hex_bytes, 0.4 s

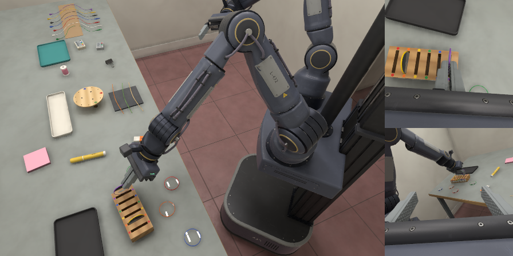R 95 533 882, -41 7 -91, -85 33 41, 110. L -186 718 368, -55 77 -33, -52 0 85, 3. Camera 1609, 1 78 63, 100 -2 0

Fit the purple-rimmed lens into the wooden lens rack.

8007FC8017FF8008000007FA80A8097FF800801FFF
